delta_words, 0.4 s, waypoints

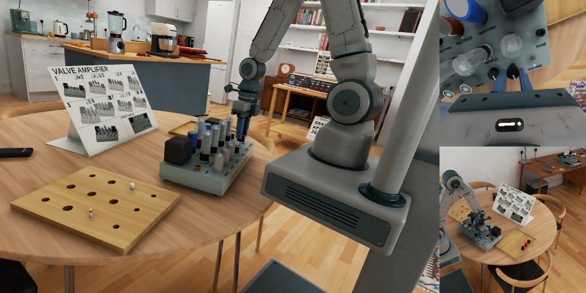R 115 285 906, 0 100 -1, 58 1 82, 26. Base. Camera 1128, 5 35 93, 99 -13 0

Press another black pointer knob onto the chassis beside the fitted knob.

R left 1 down 4 tipaway 0 close 26 B500500500
